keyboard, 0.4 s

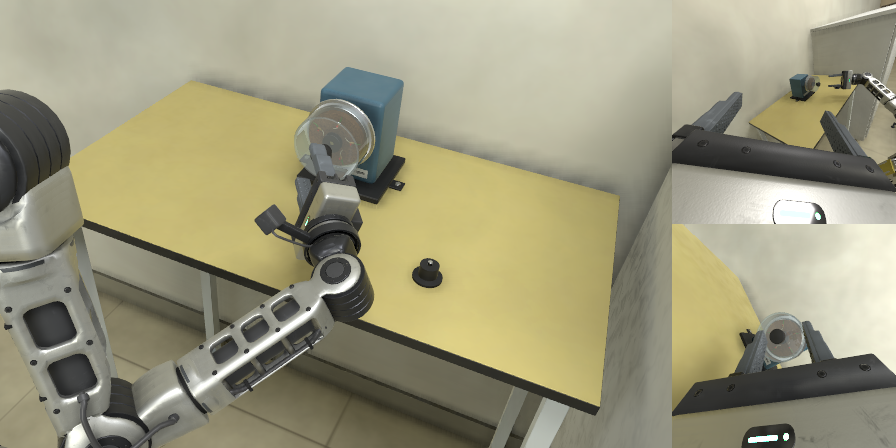R -3 449 692, -21 -11 97, 29 -96 -5, 50. L -645 216 756, 95 7 32, 26 43 -86, 110. Camera 1436, 4 61 79, 100 -7 0

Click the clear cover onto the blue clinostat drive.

esc
